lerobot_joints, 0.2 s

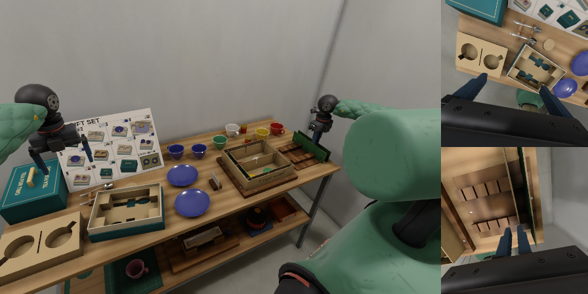R joints 91 88 -91 116 -90 90 -147, 593 -579 112, 0 0 -100, -9 -100 0, 13. L joints 118 66 -106 101 -77 97 -146, 735 472 296, 0 0 -100, 0 -100 0, 110. Torso joints 572. Base. Camera 46 355 755, 68 -43 -59, -52 -85 2
{"right_j1.pos": 91.0, "right_j2.pos": 87.8, "right_j3.pos": -90.7, "right_j4.pos": 116.0, "right_j5.pos": -89.9, "right_j6.pos": 89.9, "right_j7.pos": -146.9, "right_grip.pos": 12, "left_j1.pos": 118.3, "left_j2.pos": 65.8, "left_j3.pos": -105.9, "left_j4.pos": 100.9, "left_j5.pos": -77.2, "left_j6.pos": 97.5, "left_j7.pos": -145.7, "left_grip.pos": 100, "t1.pos": 572.4, "forward.pos": 0.0, "left.pos": 0.0, "turn_left.pos": 0.0}

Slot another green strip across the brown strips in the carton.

{"right_j1.pos": 90.2, "right_j2.pos": 86.5, "right_j3.pos": -90.9, "right_j4.pos": 113.4, "right_j5.pos": -90.3, "right_j6.pos": 88.9, "right_j7.pos": -147.7, "right_grip.pos": 12, "left_j1.pos": 118.3, "left_j2.pos": 65.8, "left_j3.pos": -106.0, "left_j4.pos": 100.8, "left_j5.pos": -77.2, "left_j6.pos": 97.5, "left_j7.pos": -145.7, "left_grip.pos": 100, "t1.pos": 572.4, "forward.pos": 0.0, "left.pos": 0.0, "turn_left.pos": 0.0}
